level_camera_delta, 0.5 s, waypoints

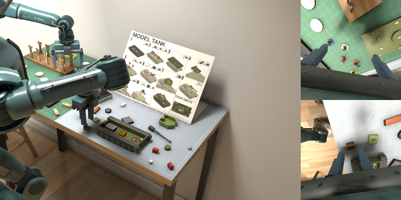R -189 837 1086, 2 100 0, 49 -1 87, 34. L -332 796 1441, -1 100 -1, 97 1 24, 110. Base. Camera 888, 4 56 83, 100 -7 0

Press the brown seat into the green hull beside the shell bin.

R498507501500497500500 B500500500
